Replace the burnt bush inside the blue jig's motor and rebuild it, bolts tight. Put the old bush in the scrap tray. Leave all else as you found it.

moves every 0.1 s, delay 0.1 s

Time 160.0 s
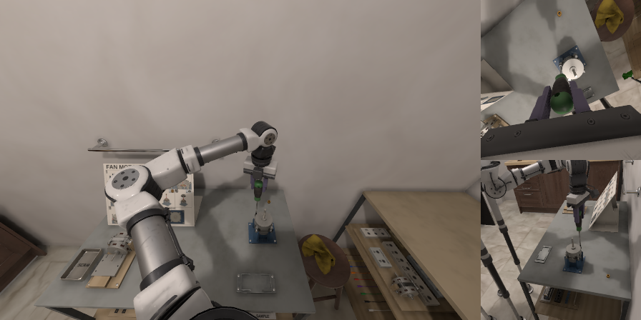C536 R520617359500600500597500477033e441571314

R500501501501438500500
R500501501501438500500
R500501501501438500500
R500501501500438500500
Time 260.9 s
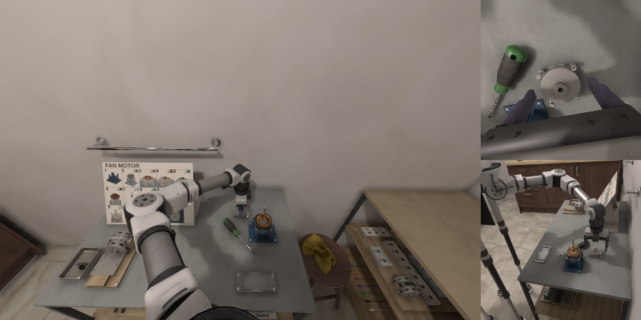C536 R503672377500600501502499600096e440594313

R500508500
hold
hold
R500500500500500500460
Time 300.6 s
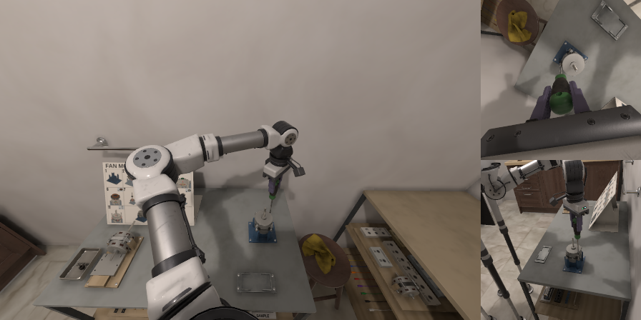C536 R535616358500600501431501428031e453561319

R500501501500563499500e499518504
R500501501500563499500
R501501501500563500500
R501501501500563500500
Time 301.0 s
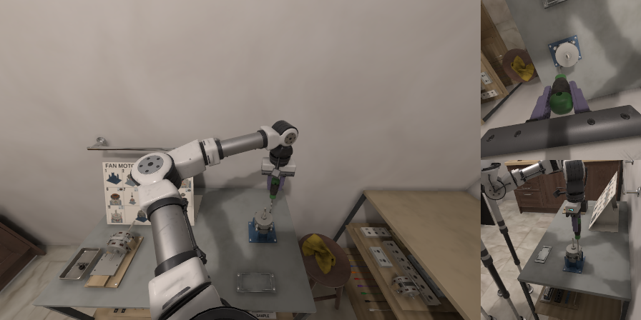C536 R535616359500600500402500520031e453567320

R501501501500563499500
R501501501500562499500
R501501500501562499500
R501501500501562499500
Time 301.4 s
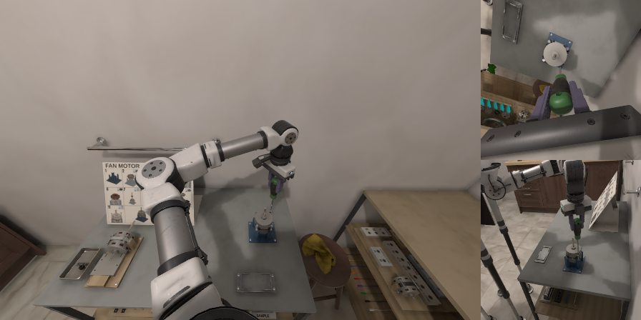C536 R535616359500600500455500590031e453571321

R501501500500563499500e499498499
R501501501500562499500
R501501500500562499500
R501501500500562499500
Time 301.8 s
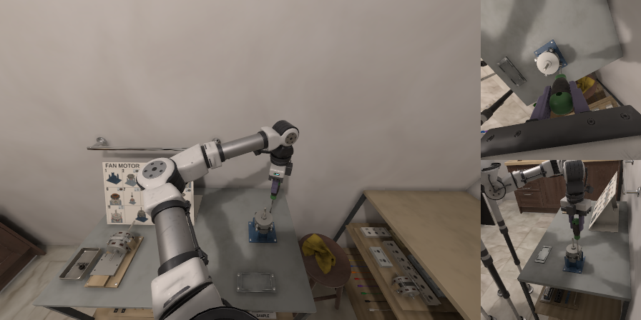C536 R535616359500600500543500591031e453572322

R501501500500562499500
R501501500500562499500e498494498
R501501500500558499500e498488497
R501497500500537499500
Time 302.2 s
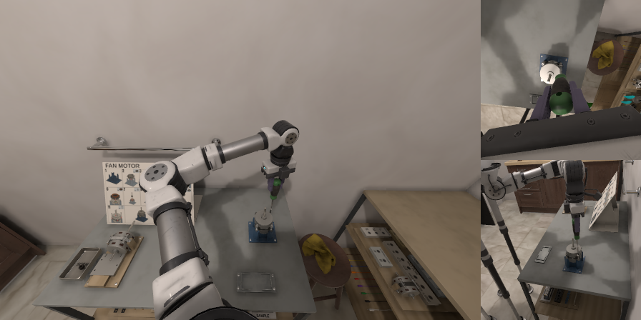C536 R535616359500600500594500534031e454573322

R501493500501510499500
R501493500501478499500
R499497500500453500500
R499500500499440500500
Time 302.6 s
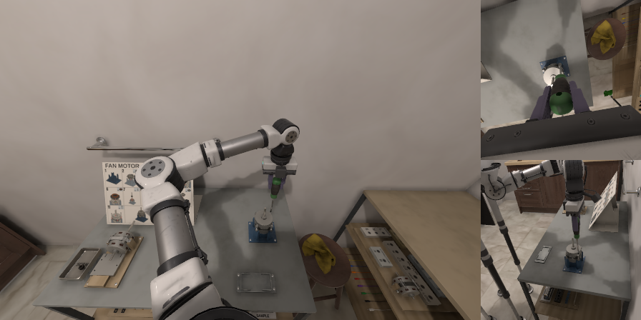C536 R536614359501600501600499504031e453570321

R500500501500438500500
R500499501500438500500
R499499500500438500500
R499500500500438500500e500490497
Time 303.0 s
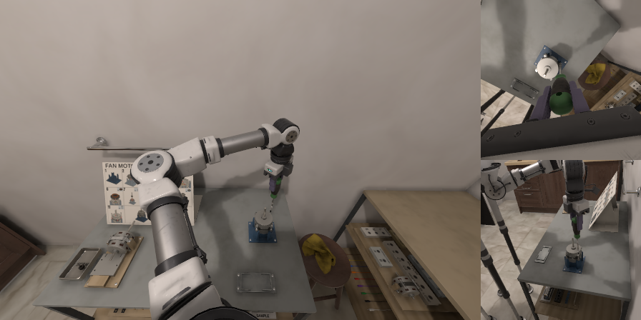C536 R535614359500600501561499579031e453564320

R499500500500438500500e500496499
R500500500500438500500
R500500500500438500500
R499500500500438500500e501488496
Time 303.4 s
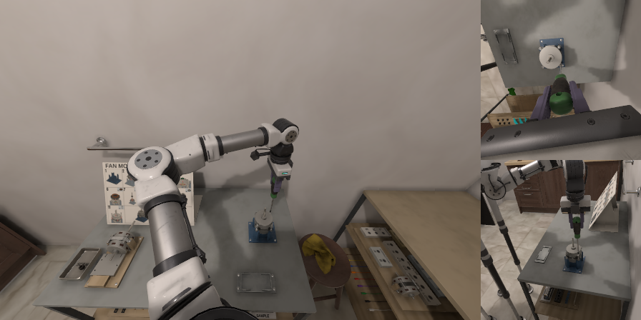C536 R535614359500600501476500597031e453561319

R499500500500438500500
R499500500500438500500e501488496
R500499500500438500500e500497499
R500499499500438500500e499499499
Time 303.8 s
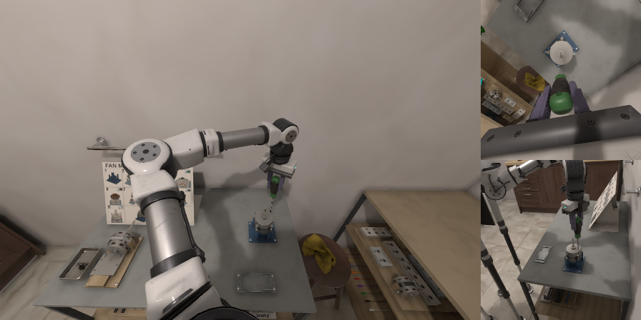C536 R535614359501600501409500541031e454556317

R500500499500438500500e500498499
R499500499500438501500e501496499
R500500499500438501500e500505502
R501500500500438500500
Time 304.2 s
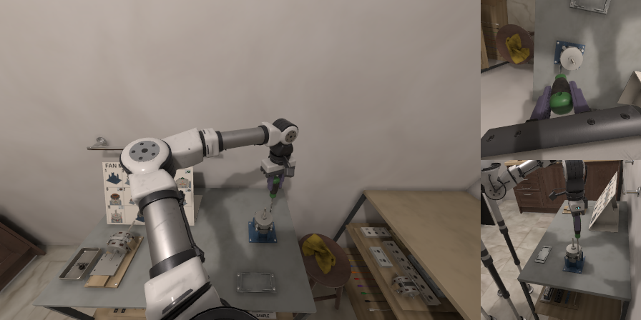C536 R535614359500600501411501454031e453555317

R501501500500438500500
R500501499500438500500
R500502499500443500500e503487496
R500504500500463500500
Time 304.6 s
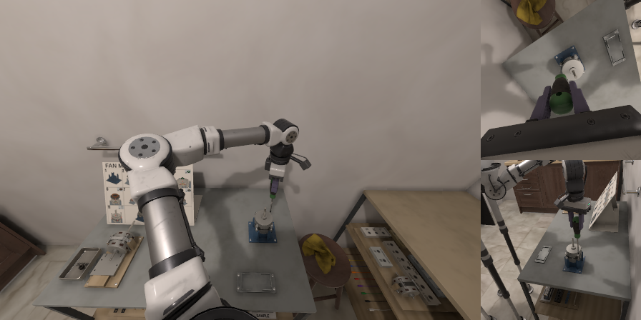C536 R535615358500600501480501402031e454551316

R500505500
R500504500
R500502500500500500500
hold
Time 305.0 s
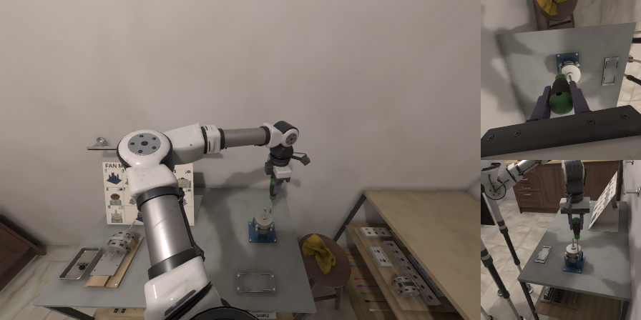C536 R535616358500600501513501401031e455550315

hold
R500502500500525500500
R499502501500550500500
R499502501499562500500
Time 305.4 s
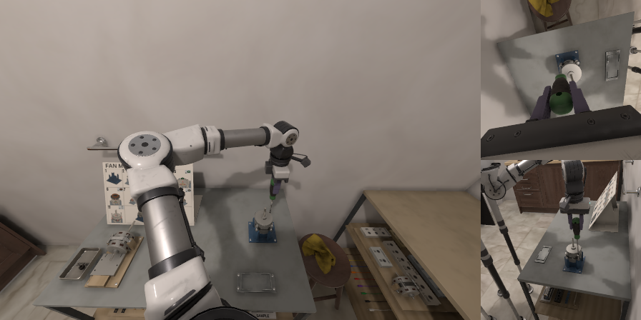C536 R535616358500600501490501400031e455551316

R499502501499563499500
R500502501500563500500
R500502500500563500500
R500502501500563500500
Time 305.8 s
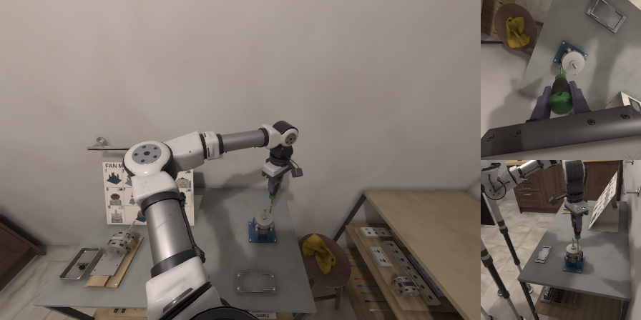C536 R535616359500600501416500445031e453558318

R500502501500563499500
R500501501500563499500
R500501501500563499500
R501501501500563500500e499517504
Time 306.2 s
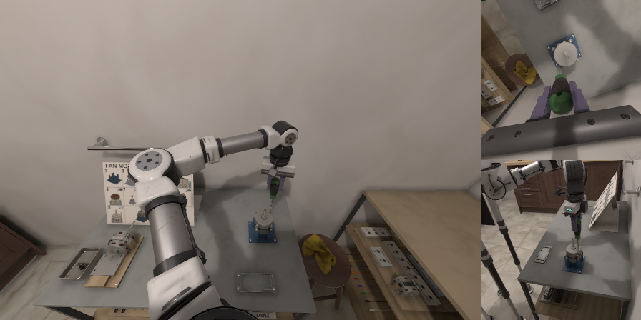C536 R535616359500600500405500531031e453563319

R501501501500563500500
R501501501500563499500
R501501500500563499500
R501501500501562499500
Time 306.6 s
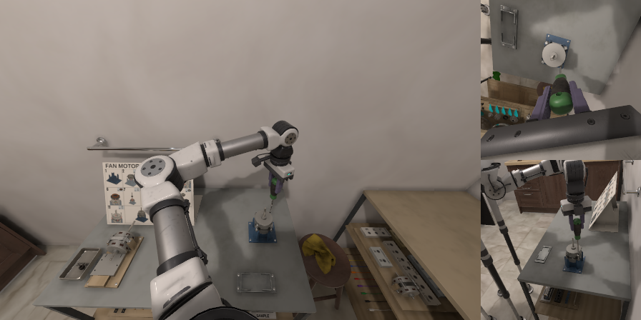C536 R535616359500600500466500594031e453569321

R501501500500562499500
R501501501500562499500
R501501500500562499500
R501501500500562499500e498496498
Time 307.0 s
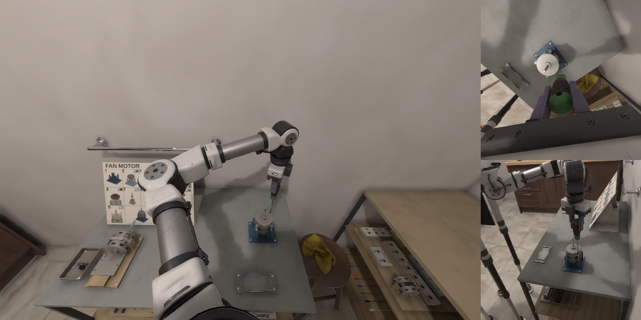C536 R535616359500600500552500585031e454573322

R501501500500562499500
R500501500500562499500
R500500500500558499500
R500497500500537499500e499497499
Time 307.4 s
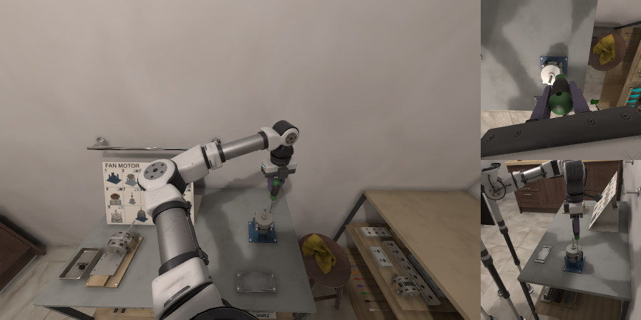C536 R535616359500600500599500512031e453573322

R501493500501510499500e500483497
R501493500501478500500e499477495
R500497500500452500500
R499500500500440500500
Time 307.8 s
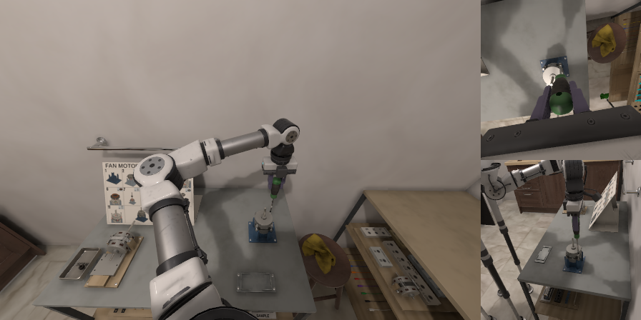C536 R535614359500600501599500513031e453568321

R499500501500438500500
R500499500500438500500
R500499500500438500500e500493498
R500500500500439500500
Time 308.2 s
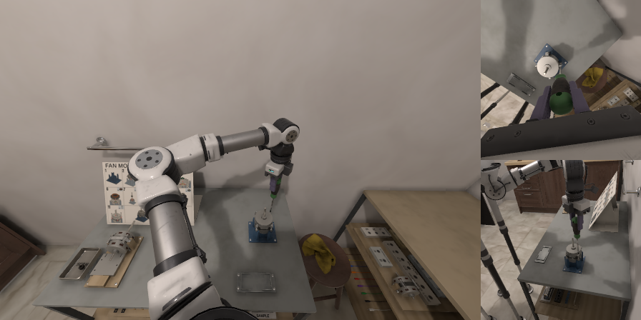C536 R535614359500600501551499586031e453562319

R500501501500439500500
R499500500500438500500
R499500500500438500500
R499499500501438500500e500489496
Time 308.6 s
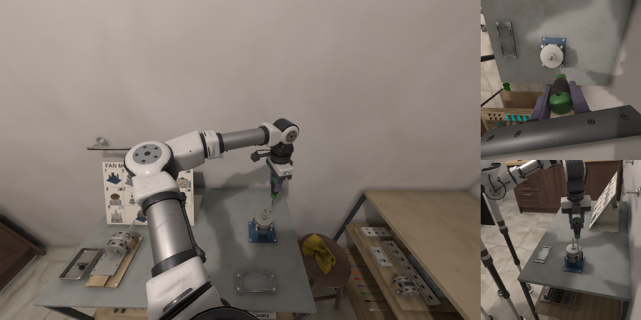C536 R535614359500600500465500594031e454558318

R499500500500438500500e499501500
R499500499500438500500e500500500
R499500499500438500500e500498499
R500499499500438500500e500500500
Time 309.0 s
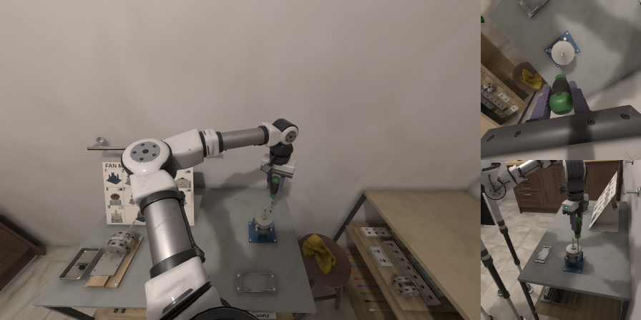C536 R535615359500600500405500531031e454556317

R500499500500438500500e499505501
R500500500500438500500
R500501499500438501500e500502501
R500500499500438501500e500501501
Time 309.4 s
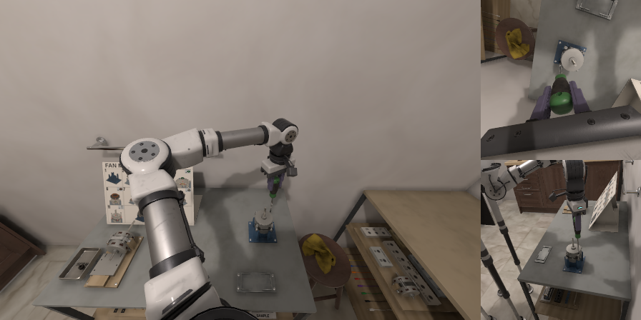C536 R535614358501600501416501445031e453555317

R501500500500438500500
R500501500500438500500
R501503499500442500500
R500505499500463500500e502494498
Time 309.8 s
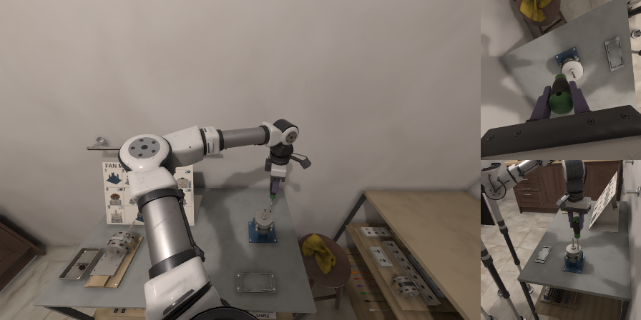C536 R535615358500600501490501400031e454553316

R500505500500486500500
hold
hold
R500502501500525500500
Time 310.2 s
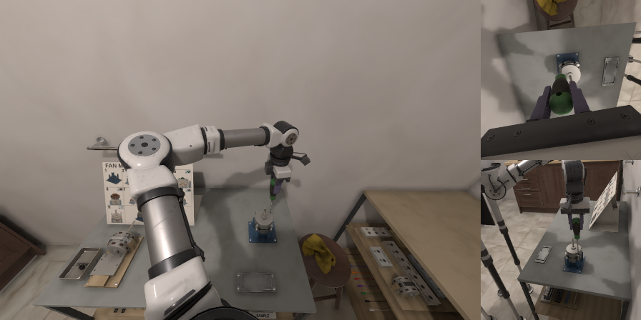C536 R535616358500600501513501401031e455551316

R500502501500550500500
R500502501499562499500
R500502501500563499500
R500502500500563499500
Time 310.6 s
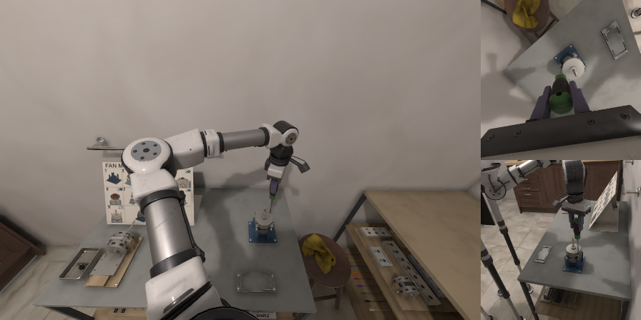C536 R535616359500600500448500414031e454555317

R500502500500563499500
R500502501500563499500
R500501501500563499500
R500501501500563500500
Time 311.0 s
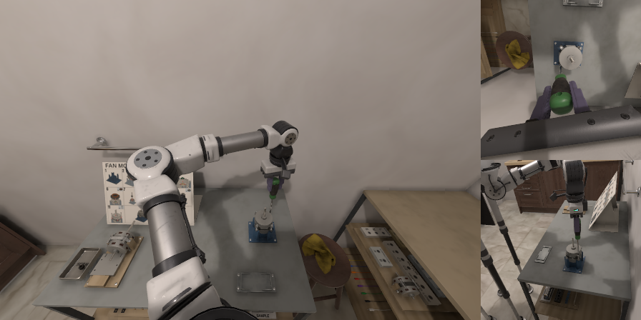C536 R535616359500600500401500487031e453561319

R501501501500563500500
R501501501500563499500
R501501501500563499500
R501501500501563499500
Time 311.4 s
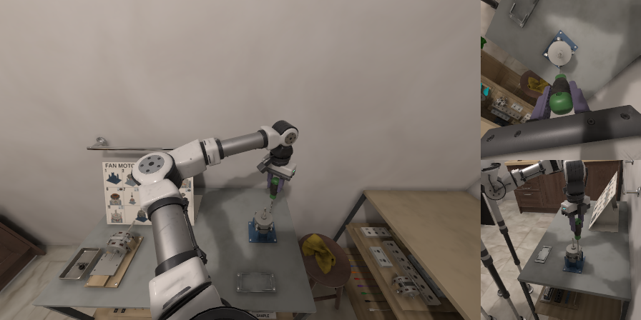C536 R535616359500600500428500570031e453566320

R501501500501562499500
R501501501500562499500e500515503
R501501501500562499500
R501501500500562499500
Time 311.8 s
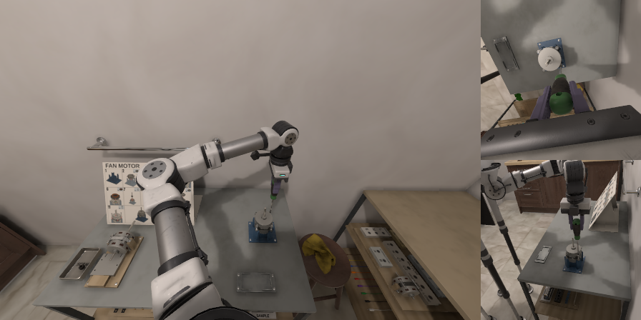C536 R535616359500600500510500599031e453572321

R501501500501562499500e499499499
R501501500500562499500e499492498
R501501500500562499500
R501501500500562499500
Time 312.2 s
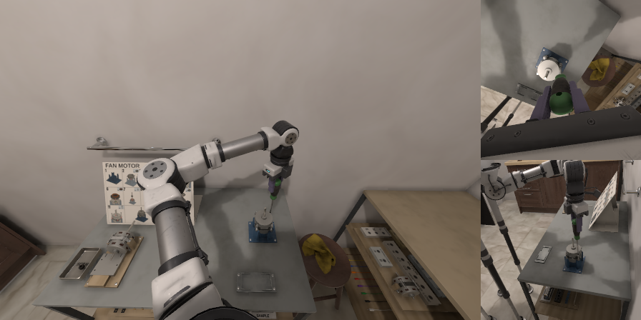C536 R535616359500600500584500554031e453572322

R501500500500558499500
R500497500500537499500e498500499
R500493500501511499500e499486497
R500493500501478499500e499477495
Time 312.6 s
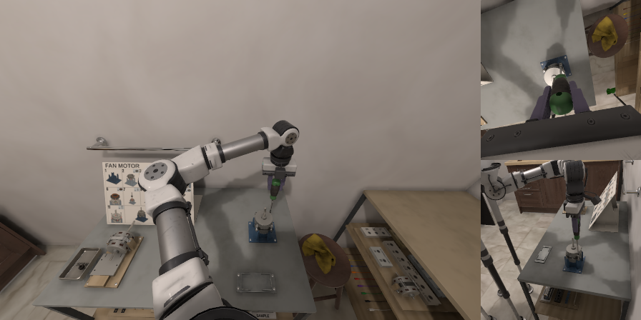C536 R535616359500600500600500491031e454573322

R500497500500452500500e500481496
R500500500500440500500
R500500501500438500500
R500500500500438500500
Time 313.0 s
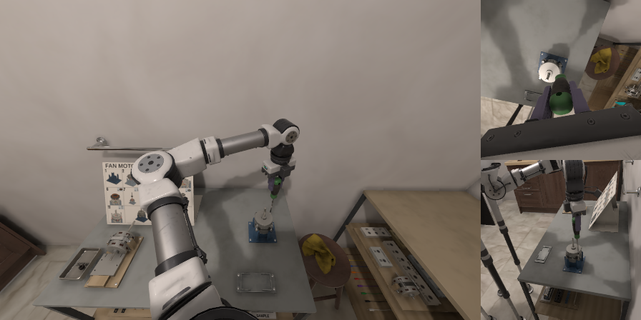C536 R535615359500600501584499555031e453566320

R500499500500438500500e500490497
R499500500500438500500e499495498
R499500500500438499500
R499500500500438500500
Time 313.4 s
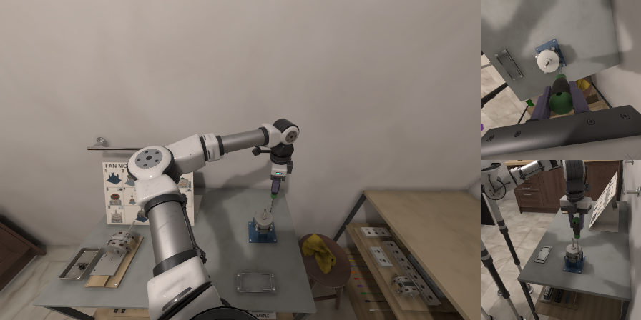C536 R535615359500600501509499600031e453561319

R499499500500438500500
R500500500500438500500
R500500500500438500500e500498499
R499500500500438500500e499502500
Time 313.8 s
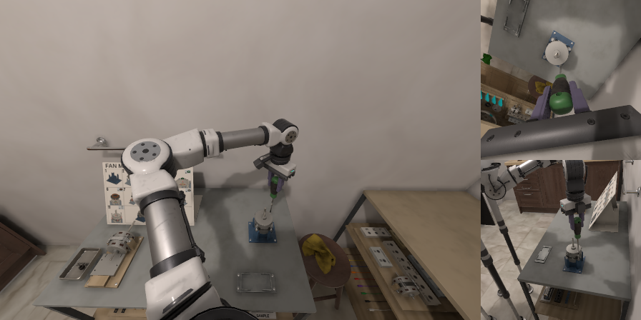C536 R535615359500600501428500569031e454556317

R499500500500438500500e500498499
R499500499500438501500e501493498
R500499499500438500500e500503501
R501499499500438500500e500503501
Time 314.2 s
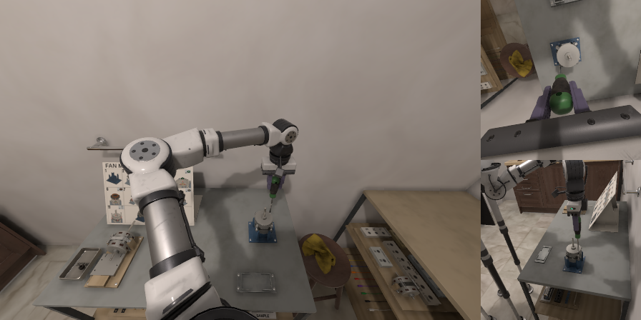C536 R535615359500600501401500486031e454555317

R500500500500438500500e501499500
R500500500500439501500e501500501
R500500499500438500500
R501502499500438500500e502490497
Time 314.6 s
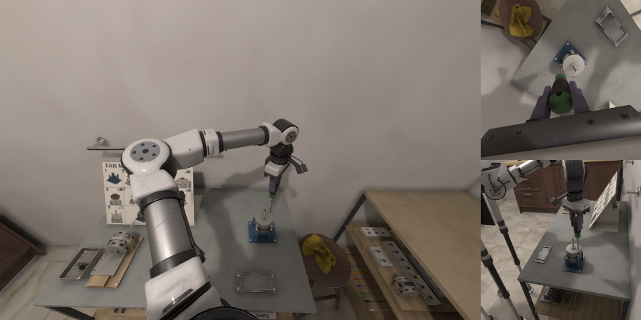C536 R535615359500600501448501414031e453556317

R500503500500442500500
R500505500500463500500
R500504500
R500503500500498500500
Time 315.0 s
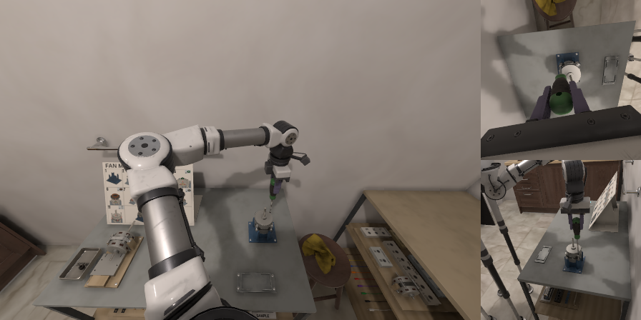C536 R535616358500600501512501401031e454551316

hold
hold
R500502500500525500500
R500502501500550500500
R500502501500561500500
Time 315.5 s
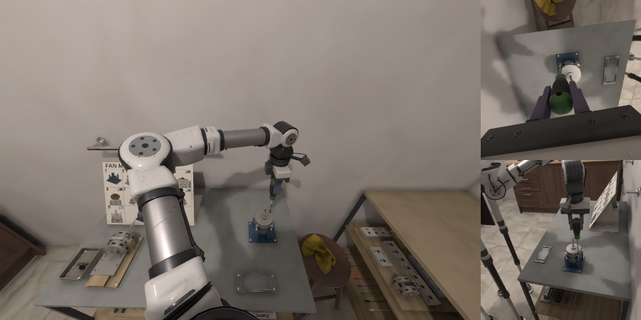C536 R535616358500600501500501400031e454552316

R499502501500562499500
R499502501500563499500
R500502501500563500500
R500502501500563500500e498519505
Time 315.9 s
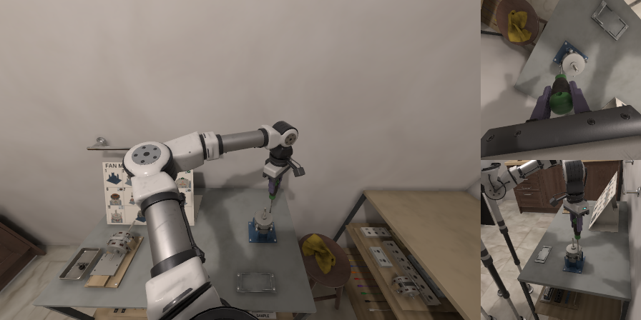C536 R535616359500600501423501436031e453559318

R500502501500563500500
R500501501500563499500
R500501501500563499500
R501501501500563499500
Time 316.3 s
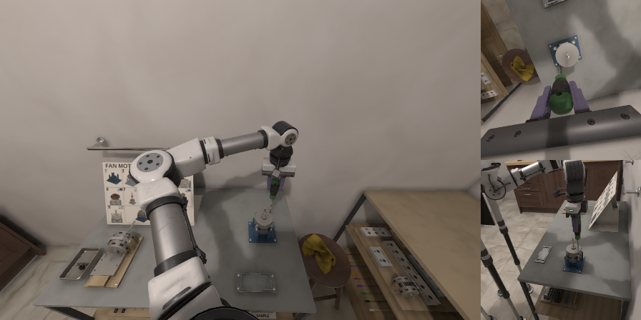C536 R535617359500600500402500520031e453565320

R501501501501563500500
R501501501501563500500
R501501501500563499500
R501501501500563499500
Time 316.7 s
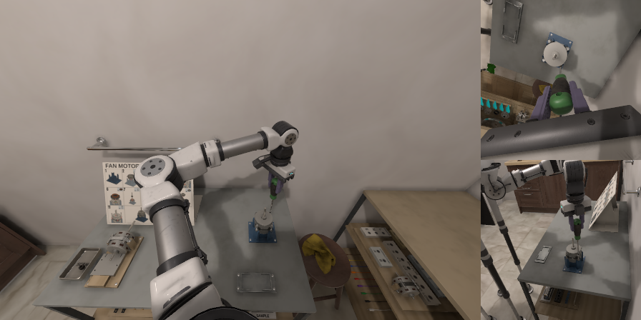C536 R535617359500600500455500589031e453570321

R501501500501563499500
R501501500501562499500
R501501500500562499500e499498499
R501501500500562499500
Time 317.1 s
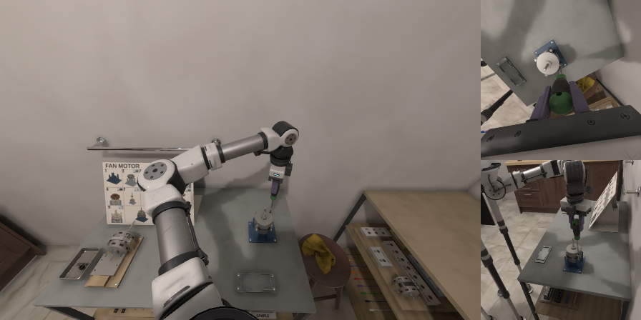C536 R535617359500600500543500590031e453573322

R501501500500562499500
R501501500500562499500
R501501500500558499500
R500497500500537499500e499497499
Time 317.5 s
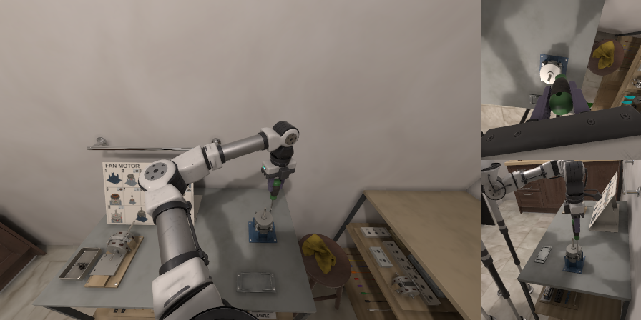C536 R535616359500600500597500523031e454574322

R501493500500510499500e497485496
R500493500501477499500e499477495
R500497500500452500500e499479495
R500500500500441500500
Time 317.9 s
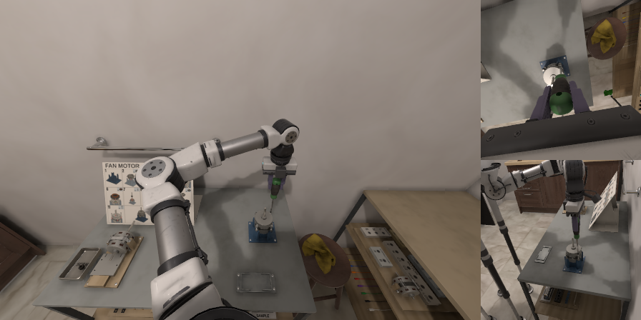C536 R535615359501600501600499504031e453569321

R500500501500439500500
R499499501500438500500
R499499500500438500500e500493498
R500500500500438500500e500497499
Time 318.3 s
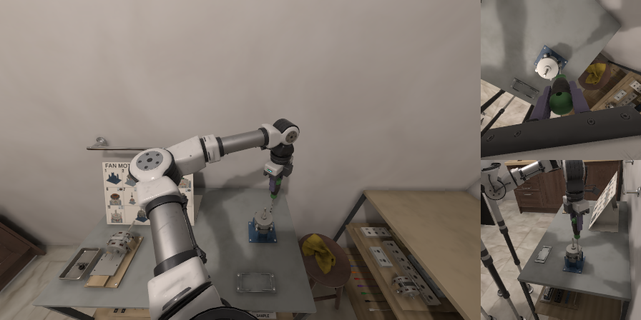C536 R535615359500600501561499579031e453562319

R500500500500438500500
R499500500500438500500
R499500500500438500500
R499500500500438500500
